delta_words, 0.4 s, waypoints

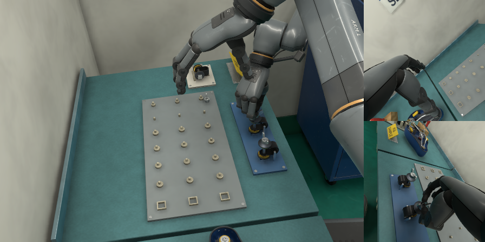R 141 682 776, 1 100 -1, -59 0 -81, 3, tips 16 31 108, 25 57 109, 6 45 65, -13 42 57. L 27 384 551, 0 100 0, 100 0 -1, 96, tips 17 13 122, 29 -106 123, 6 -107 125, -18 -107 121. Camera 753, -6 66 75, 100 8 0

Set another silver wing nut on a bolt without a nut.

R down 1 away 3 cw 44 close 3t502505499i499495497m500500500r500500500 L near 1
